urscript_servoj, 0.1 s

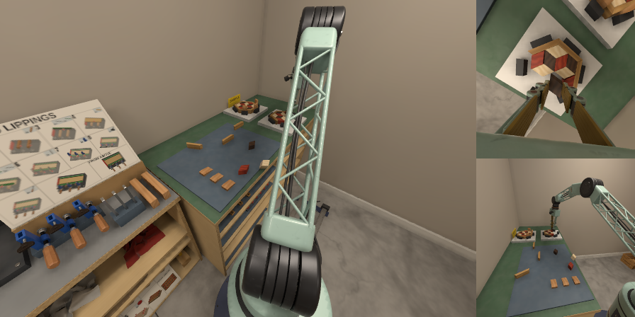R joints 69 50 59 2 63 -99, 418 -961 127, 8 -12 -99, 49 -86 14, 35. Torso joints 23. Base. Head -52 41. Camera 32 143 601, 47 -59 -66, -79 -62 0
servoj([1.1965, 0.8779, 1.0215, 0.0322, 1.1019, -1.7286])
rq_move(204)
set_torso([0.023])
set_base([0.000, 0.000, 0.0000])
set_head([-0.9054, 0.7162])

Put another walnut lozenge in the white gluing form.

servoj([1.1989, 0.8783, 1.0305, 0.0262, 1.0696, -1.7271])
rq_move(212)
set_base([0.000, 0.000, 0.0001])
